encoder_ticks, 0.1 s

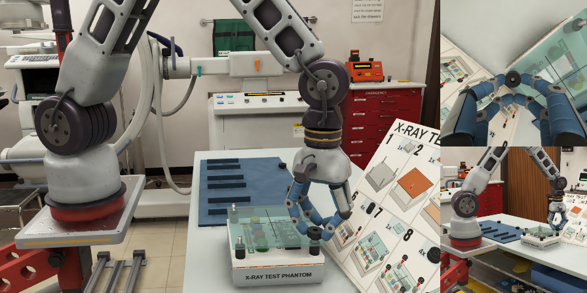R joints 25 29 111 0 39 -165, 742 -213 100, 1 0 -100, -77 63 0, 21, tips 19 -19 146, 18 18 146, -18 7 141, -18 -7 141. Torso joints 425. Base. Camera 540 -774 405, 5 96 -26, 100 -6 -3
2328,2379,3314,2052,2496,166,21,19,-19,146,18,18,146,-18,7,141,-18,-7,141,425,0,0,2048

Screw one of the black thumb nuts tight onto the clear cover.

2332,2387,3300,2050,2502,423,6,19,-7,142,18,2,140,-18,3,141,-18,-3,141,425,0,0,2048
